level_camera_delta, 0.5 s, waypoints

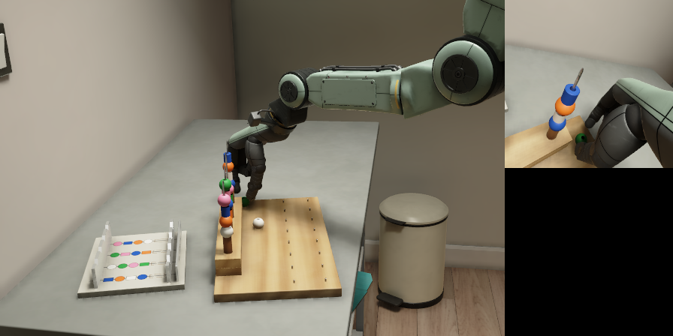R -43 511 1244, -14 98 -10, -60 0 80, 15, tips 20 32 149, 20 81 150, 8 52 89, -13 49 80. Camera 567, -2 35 94, 100 5 0

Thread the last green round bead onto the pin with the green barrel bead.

R499521501500499500492t500505500i501493500m500500500r500500500
